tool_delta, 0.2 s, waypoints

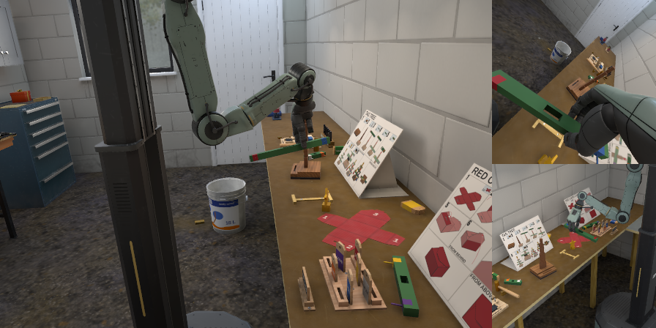R 188 358 1271, 13 97 -18, 2 18 98, 24, tips 20 35 148, 31 79 150, 8 79 149, -14 51 67. Base. Camera 601, -2 32 95, 100 6 0

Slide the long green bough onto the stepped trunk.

R494520479500503517485t504533487i497482494m499483493r500499500 B500500500
